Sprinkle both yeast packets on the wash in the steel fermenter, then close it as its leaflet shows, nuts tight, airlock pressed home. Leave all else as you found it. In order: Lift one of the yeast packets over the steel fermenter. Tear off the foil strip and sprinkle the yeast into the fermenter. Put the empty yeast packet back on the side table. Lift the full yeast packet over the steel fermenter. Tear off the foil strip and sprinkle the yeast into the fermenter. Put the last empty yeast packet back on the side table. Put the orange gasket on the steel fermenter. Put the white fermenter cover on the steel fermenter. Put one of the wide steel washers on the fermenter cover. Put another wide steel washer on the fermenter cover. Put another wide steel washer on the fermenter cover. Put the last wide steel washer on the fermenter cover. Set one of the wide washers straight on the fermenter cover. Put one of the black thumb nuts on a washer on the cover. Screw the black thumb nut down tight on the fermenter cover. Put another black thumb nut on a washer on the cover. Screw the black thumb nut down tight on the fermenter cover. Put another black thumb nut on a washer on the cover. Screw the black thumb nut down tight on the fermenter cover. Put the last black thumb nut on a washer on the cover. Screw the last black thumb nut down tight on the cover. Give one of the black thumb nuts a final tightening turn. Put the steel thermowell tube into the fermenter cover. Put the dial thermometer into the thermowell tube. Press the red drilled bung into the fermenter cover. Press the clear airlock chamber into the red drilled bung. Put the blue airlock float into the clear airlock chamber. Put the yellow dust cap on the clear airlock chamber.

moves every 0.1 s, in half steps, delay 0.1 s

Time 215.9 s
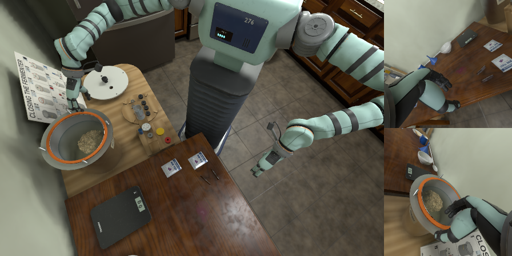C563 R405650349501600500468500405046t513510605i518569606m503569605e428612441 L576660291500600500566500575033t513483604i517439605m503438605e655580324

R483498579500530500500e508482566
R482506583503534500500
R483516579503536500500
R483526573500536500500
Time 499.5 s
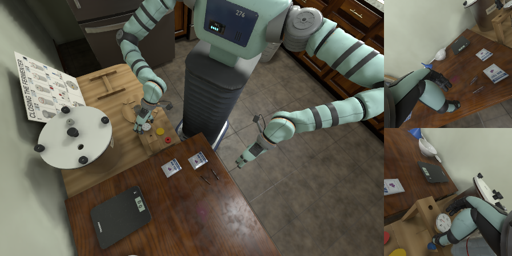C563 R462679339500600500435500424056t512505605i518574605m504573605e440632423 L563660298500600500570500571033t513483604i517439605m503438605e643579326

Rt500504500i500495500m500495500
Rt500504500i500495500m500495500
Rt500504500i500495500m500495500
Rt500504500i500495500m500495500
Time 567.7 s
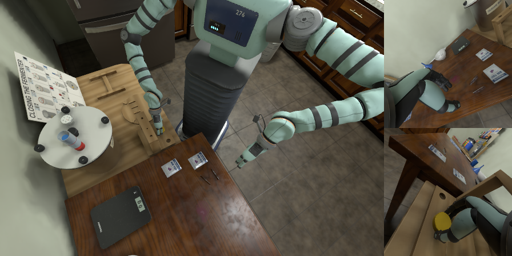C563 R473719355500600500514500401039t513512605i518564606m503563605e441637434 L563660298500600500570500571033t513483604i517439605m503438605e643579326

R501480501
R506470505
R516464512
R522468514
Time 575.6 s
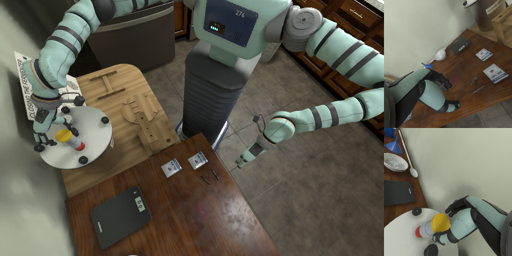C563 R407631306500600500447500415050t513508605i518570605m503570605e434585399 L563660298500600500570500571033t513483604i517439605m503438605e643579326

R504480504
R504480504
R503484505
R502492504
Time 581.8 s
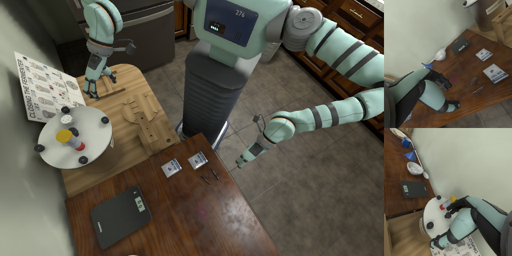C563 R440617344499600499447499415070t512498604i518580606m503581605e421570432 L563660299500600500570500571033t513483604i517439605m503438605e643579326

R529496534
R515496519
hold
hold
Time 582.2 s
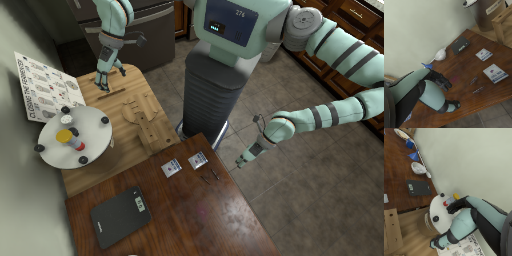C563 R445617350500600500447500415070t512498604i518580606m503581605e421568436 L563660299500600500570500571033t513483604i517439605m503438605e643579326

hold
hold
hold
hold
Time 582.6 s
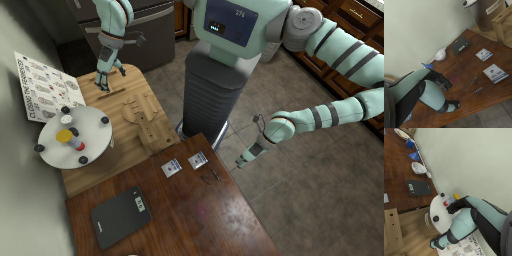C563 R445617350500600500447500415070t512498604i518580606m503581605e421568436 L563660298500600500570500571033t513483604i517439605m503438605e643579326

hold
hold
hold
hold
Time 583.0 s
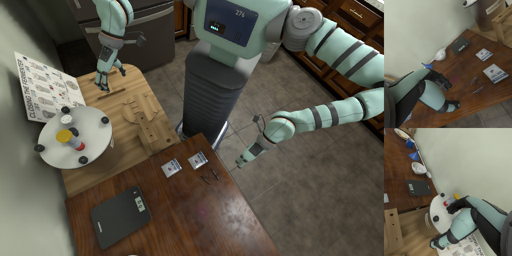C563 R445617350500600500447500415070t512498604i518580606m503581605e421568436 L563660299500600500570500571033t513483604i517439605m503438605e643579326

done
